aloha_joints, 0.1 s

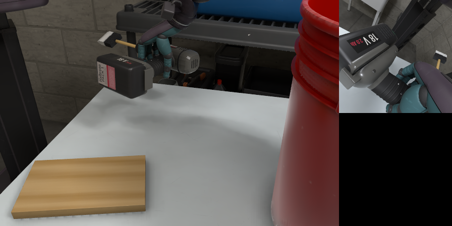R joints -44 70 2 59 3 85 -169, 417 350 135, 6 0 -100, -84 -54 -5, 24, tips 10 21 126, 23 60 123, 6 60 121, -16 65 121, -36 70 111. Torso joints 773. Camera 1048 30 458, -74 42 -53, 50 87 -1
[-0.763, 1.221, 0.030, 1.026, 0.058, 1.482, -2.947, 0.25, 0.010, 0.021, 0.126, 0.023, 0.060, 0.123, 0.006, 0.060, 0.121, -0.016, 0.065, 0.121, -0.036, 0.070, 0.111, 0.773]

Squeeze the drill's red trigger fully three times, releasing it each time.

[-0.760, 1.218, 0.032, 1.022, 0.061, 1.498, -2.950, 0.09, 0.000, 0.055, 0.116, 0.022, 0.051, 0.120, 0.006, 0.052, 0.116, -0.012, 0.049, 0.114, -0.029, 0.057, 0.109, 0.773]
